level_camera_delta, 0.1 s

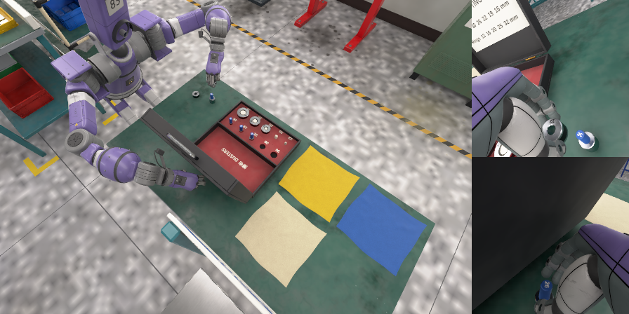R -171 864 343, 15 91 40, 94 0 -34, 29, tips 15 25 124, 23 69 126, 6 69 125, -10 40 66. L -111 786 794, 0 100 0, 20 0 98, 23, tips 16 -27 124, 24 -65 126, 6 -65 125, -10 -43 55. Base. Camera 919, -1 89 45, 100 1 0

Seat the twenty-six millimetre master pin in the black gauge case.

R501505502500500500501t500499501i500500500m500500500r500500500 L500500500500500500485t502483495i498510497m500506498r500500500 B500500500
